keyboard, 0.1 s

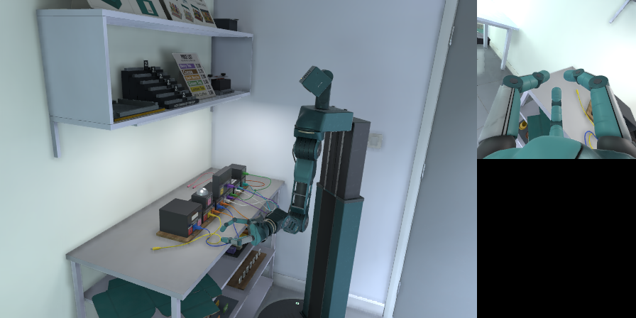R -24 642 1114, -98 9 -20, -20 -1 98, 28, tips 0 -22 153, 20 11 153, -19 11 152. Base. Camera 1671, 1 30 95, 100 -4 0

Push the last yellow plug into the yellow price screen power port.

> a12 f8 w10 i2 l1 x5 thumb 0 2 -1 index -3 -1 -1 middle 3 -2 -1
